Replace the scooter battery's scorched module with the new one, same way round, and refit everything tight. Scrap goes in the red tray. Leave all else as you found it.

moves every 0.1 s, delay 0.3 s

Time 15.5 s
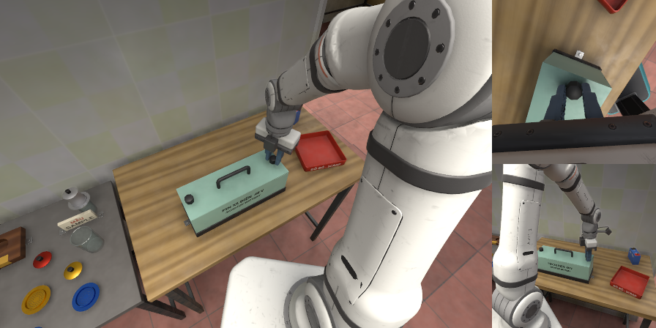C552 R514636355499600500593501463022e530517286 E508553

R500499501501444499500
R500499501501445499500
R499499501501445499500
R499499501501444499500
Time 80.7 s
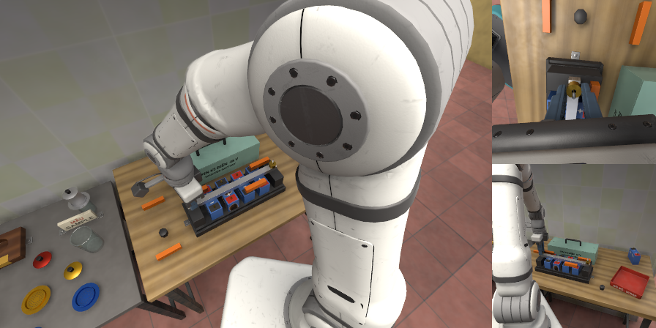C552 R457641321500600499428501570021e509519280 E508553

R500500500500444500500
R500500500500445500500
R500500500500449500500
R500500500500467500500
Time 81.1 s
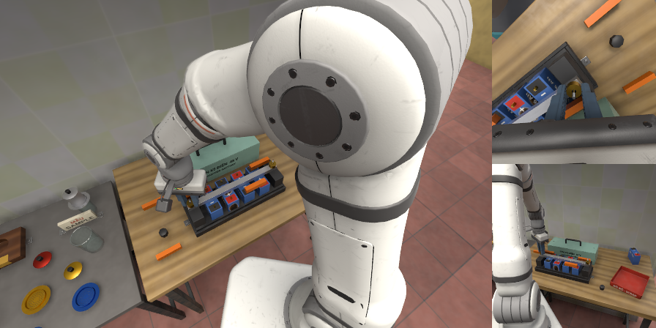C552 R457641322501600500400501494021e509519280 E508553

hold
hold
R500500500500500500500
R500500500500500500510
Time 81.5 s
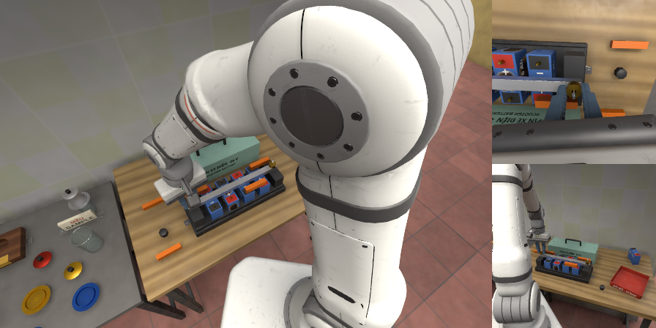C552 R457641322500600500421500439021e510519280 E508553

R500500500500500500508
R500500500500505500500
R500500500500524500500
R500500500500544500500
R500500500500553500500
R500500500500555500500
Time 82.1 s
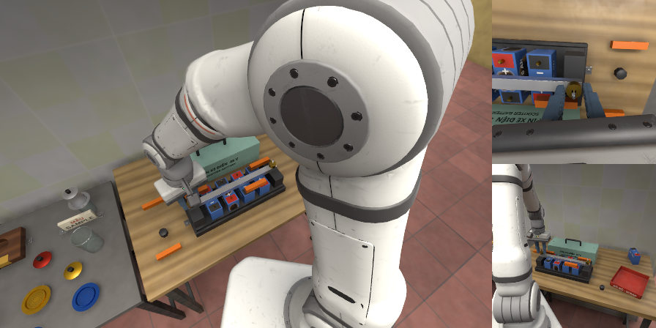C552 R457641321500600500419500441029e510519280 E508553

R500500500500555500500
R500500500500555500500
R500500500500556500500
R500500500500556501500
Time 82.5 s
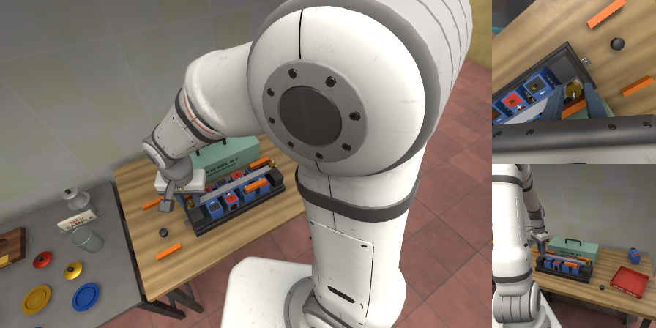C552 R457641321500600500400501509029e509519280 E508553

R500500500500555501500
R500499500500555500500
R500500500500555500500
R500500499500555500500
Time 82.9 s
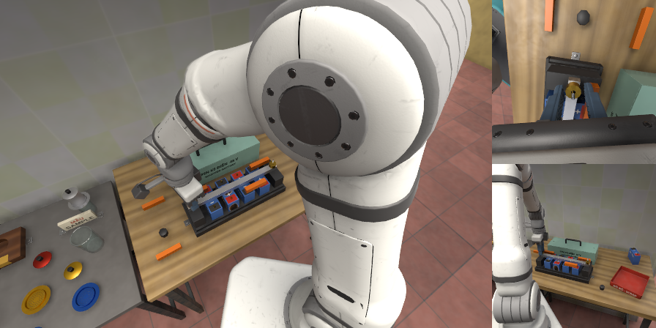C552 R457641322500600500439500579029e510519280 E508553

R500500499500556500500
R500500500500556500500
R500500501500555501500
R500500500500555501500
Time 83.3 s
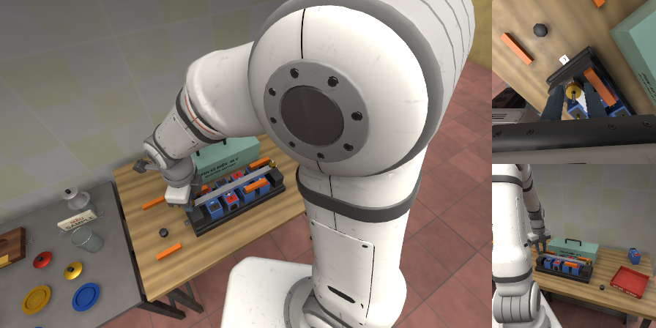C552 R457641321500600500517500599029e510519280 E508553

R500500500499555500500
R500500500499555500500
R500500500500556500500
R501499500500556501500
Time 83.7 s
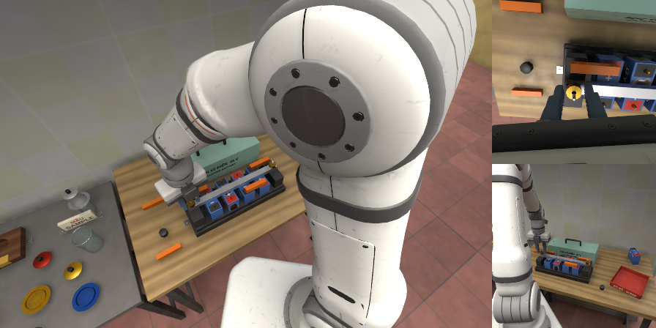C552 R457641321500600500584500555029e510519280 E508553

R500499500500555501500
R500500500500555500500
R500500500500555500500
R500500500500556500500
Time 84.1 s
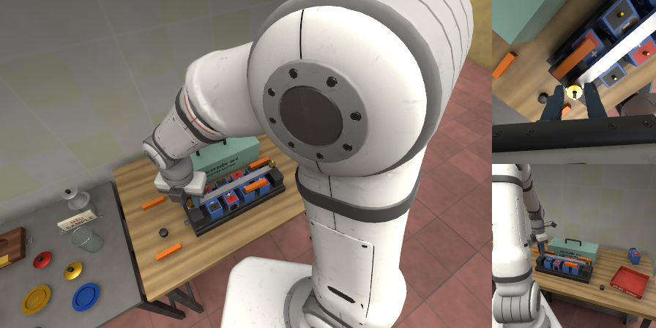C552 R457641322499600500594501465029e510519280 E508553

R500500500500556500500
R500500500500555500500
R500500500500555501500
R500500500500552501471
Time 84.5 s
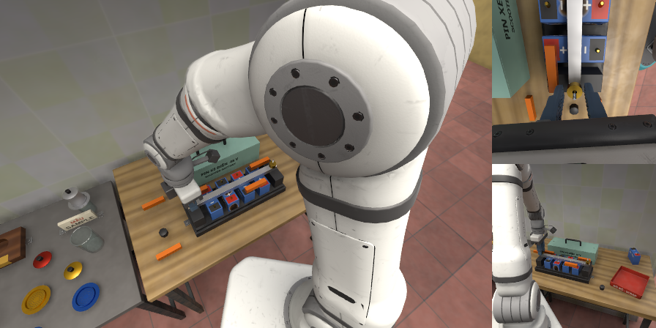C552 R457641322500600500547500412029e510519280 E508553

R500500500500533500500
R500500500500509500500
R500500500500479500500
R500500500500456500500
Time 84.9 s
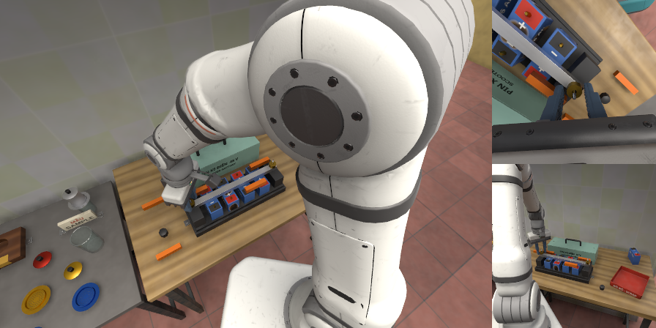C552 R457642322500600500469500405029e510519280 E508553

R500500500500446500500
R500500501500444500500
R500500501501444500500
R500500501501444500500
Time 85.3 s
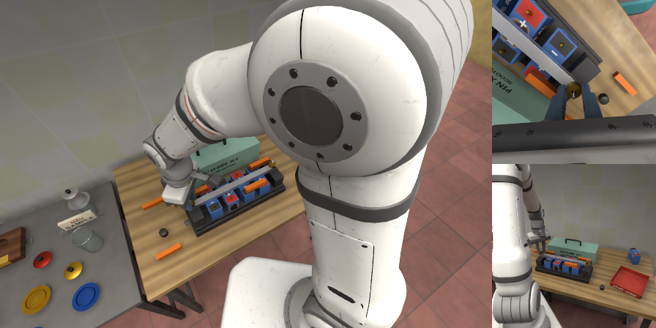C552 R457642321500600500490500400021e510519280 E508553

R500500501501445500500
R500500501501445500500
R500500501501444500500
R500500501501444500500
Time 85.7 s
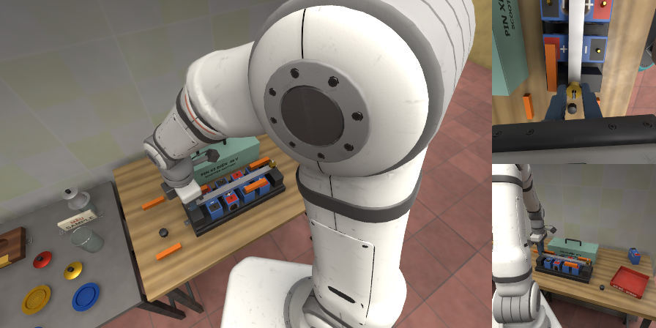C552 R457641321500600500567500426021e510519280 E508553

R500500501501445500500
R500500501501445500500
R499500501501444500500
R499500501501444500500
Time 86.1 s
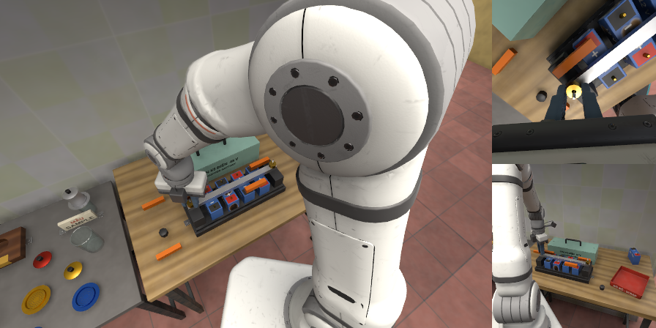C552 R457641321500600499600500499021e510519280 E508553

R499500501501444500500
R499500501501444500500
R499500501501445500500
R499500501501445500500
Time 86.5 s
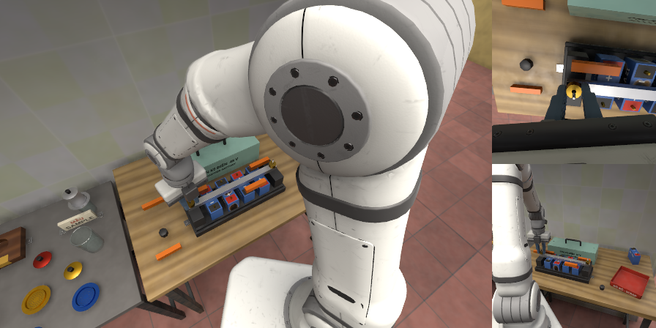C552 R457641321500600499568501573021e510519280 E508553

R499500501501444500500
R499500500501444500500
R499500500501444500500
R499500500501445500500
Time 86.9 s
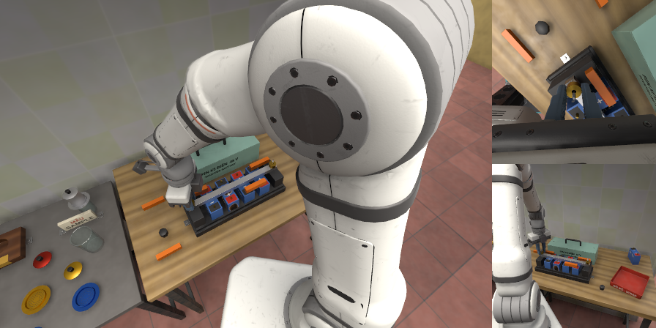C552 R457641321500600499493501600021e510519280 E508553

R499500500501445500500
R499500500500444500500
R499500500500444500500
R500500500500444500500
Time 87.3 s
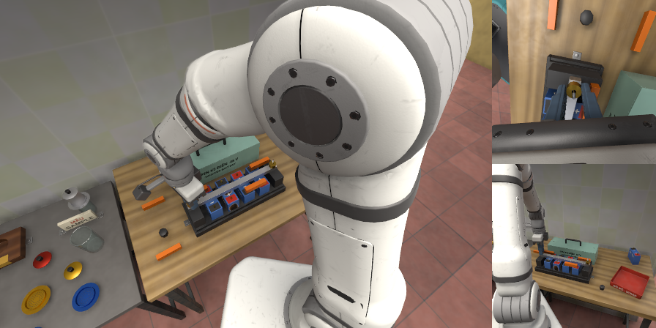C552 R457641321501600499421501562021e509519280 E508553

R500500500500445500500
R500500500500449500500
R500500500500467500500
hold
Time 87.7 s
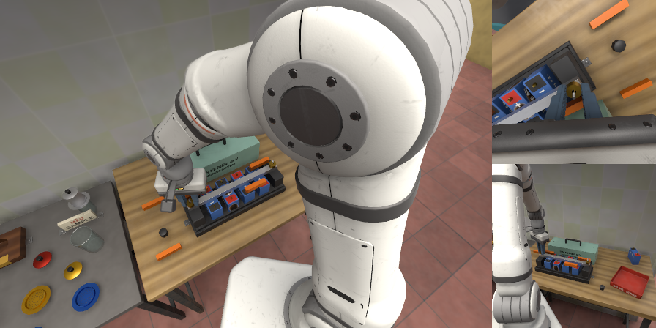C552 R457641322500600500404500474021e510519280 E508553

R500500500500498500500
hold
R500500500500500500510
R500500500500501500508
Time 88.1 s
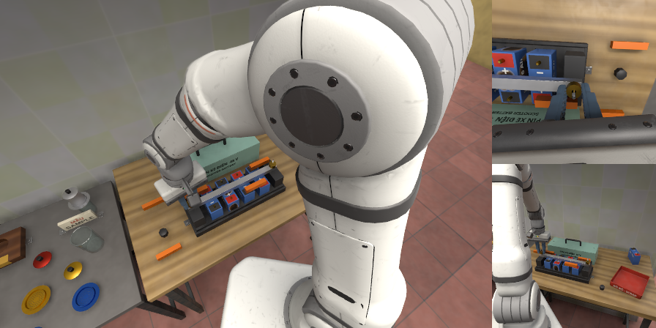C552 R457641322500600500421500439021e510519280 E508553

R500500500500505500500
R500500500500523500500
R500500500500543500500
R500500500500554500500
R500499500500556500500
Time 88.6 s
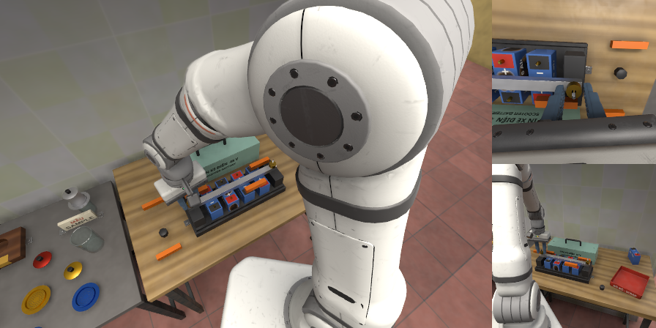C552 R457641322500600500419500441029e510519280 E508553

R500499500500555500500
R500500500500555500500
R500500500500555501500
R500500500500555501500
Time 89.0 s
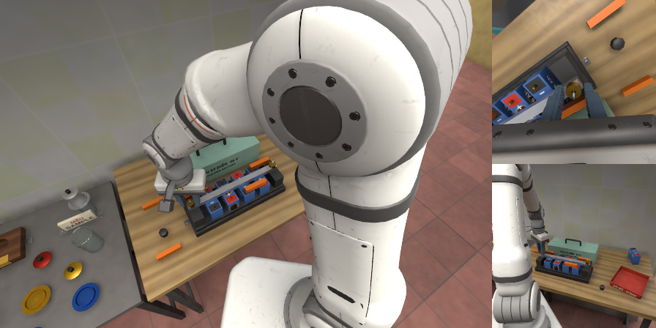C552 R457641321501600500400501509029e509519280 E508553

R500500500500556500500
R500500500500556500500
R500500500500555500500
R501499499500555500500
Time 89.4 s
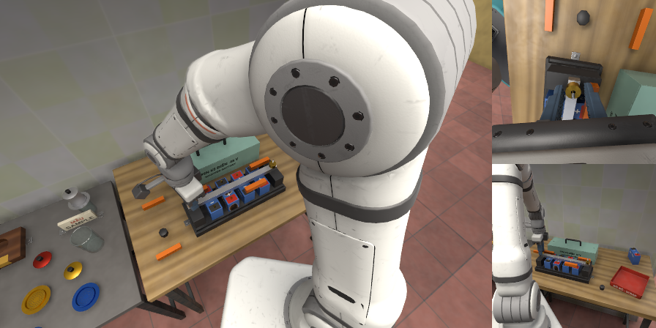C552 R457641322500600500447500585029e510519280 E508553

R500500500500555500500
R500500500500555501500
R500500500500556501500
R500500500499556500500
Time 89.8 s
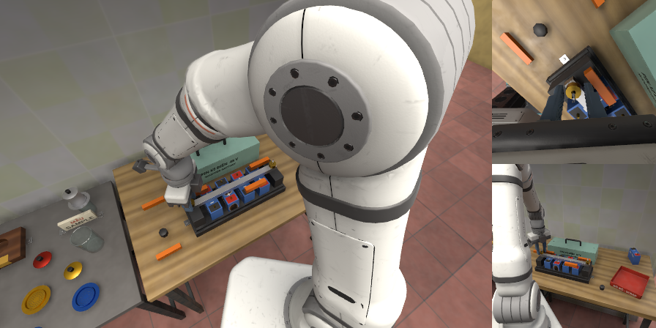C552 R457641321500600500517500599029e510519280 E508553

R500500500499555500500
R500500500500555500500
R500499500500555501500
R500499500500556501500
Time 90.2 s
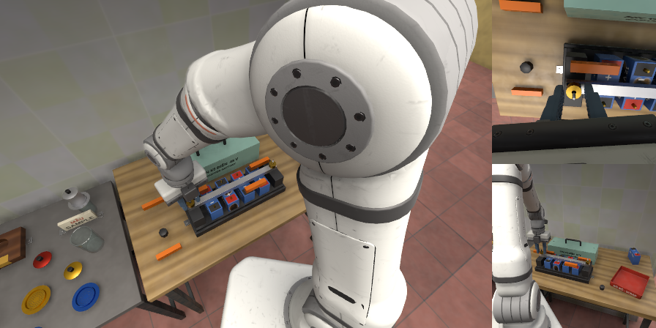C552 R457641322500600500589500545029e510519280 E508553

R500500500500556500500
R500500500500555500500
R500500500500555500500
R500500500500555500500
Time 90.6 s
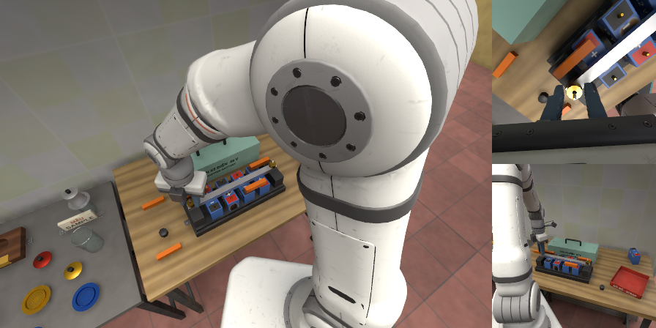C552 R457641322499600500597501475029e510519280 E508553

R500500500500555500500
R500500500500556501500
R500500500500556501500
R500500500500552500471
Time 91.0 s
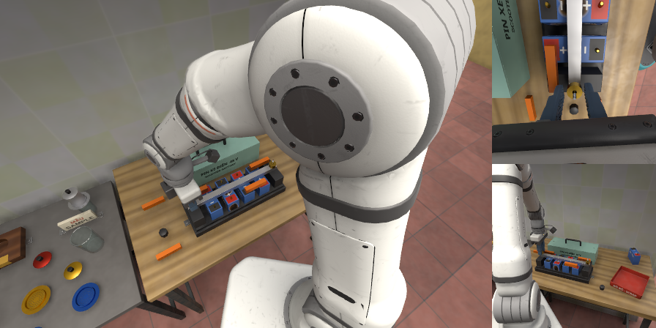C552 R457641322500600500548500412029e509519280 E508553

R500500500500533500500
R500499500500508500500
R500499500500479500500
R500499500500456500500
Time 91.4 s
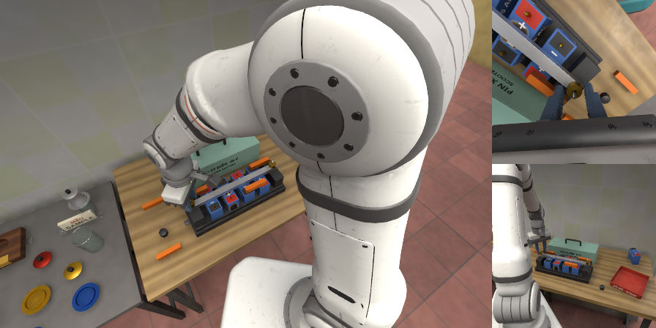C552 R457641322500600500469500405029e510519280 E508553

R500499500500446500500
R500499501500444500500
R500499501501445500500
R500499501501445500500
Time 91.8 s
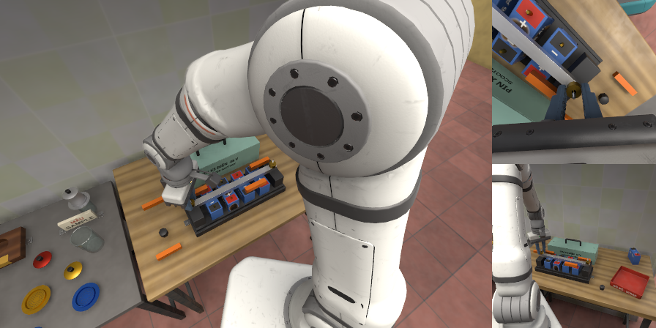C552 R457641321500600500491500400021e510519280 E508553

R500499501501444500500
R500499501501444500500
R500499501501445500500
R500499501501445500500
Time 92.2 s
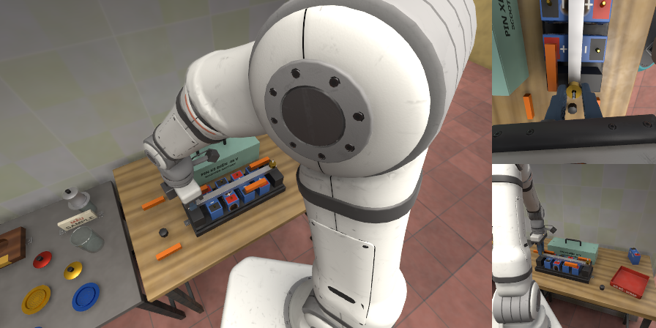C552 R457641321500600500567500426021e510519280 E508553

R500499501501444500500
R500499501501444500500
R499499501501444500500
R499499501501445500500
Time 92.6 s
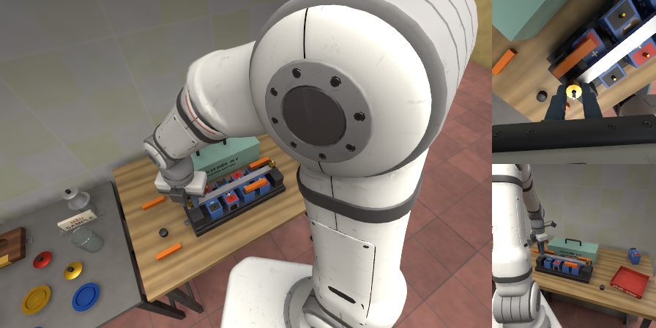C552 R457641321500600499600500509021e510519280 E508553

R499499501501445500500
R499499501501444500500
R499499501501444500500
R499499501501445500500
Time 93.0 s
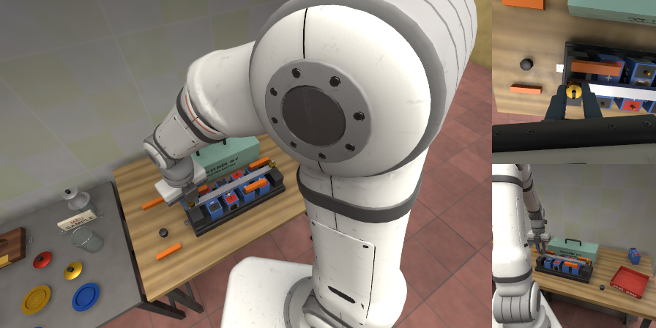C552 R457641321500600499568501573021e510519280 E508553

R499499501501445500500
R499499500501444500500
R499499500501444500500
R499498500501444500500
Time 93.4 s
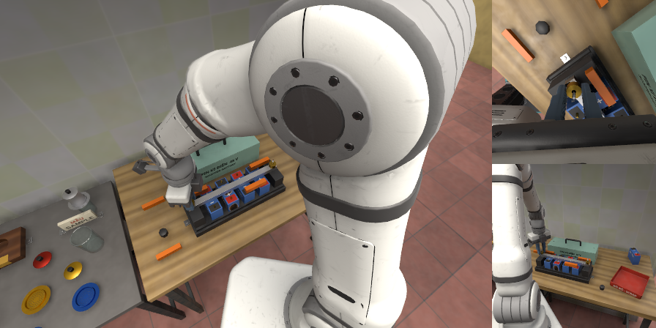C552 R457641321500600499493501600021e510519280 E508553

R499498500500444500500
R499497500500445500500
R499497500500445500500
R500497500500444500500
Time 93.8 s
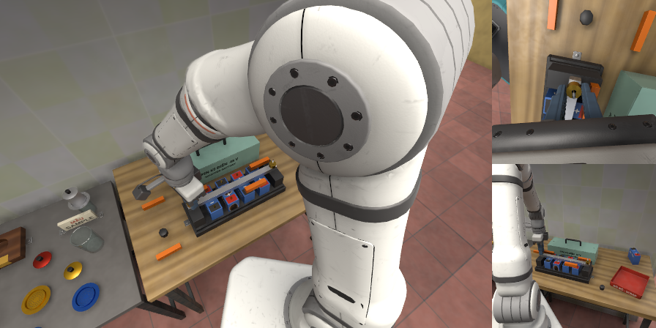C552 R457641321501600500415501553021e510519280 E508553

R500496500500444500500
R500496500500448500500
R500496500500468500500
R500496500500488500500
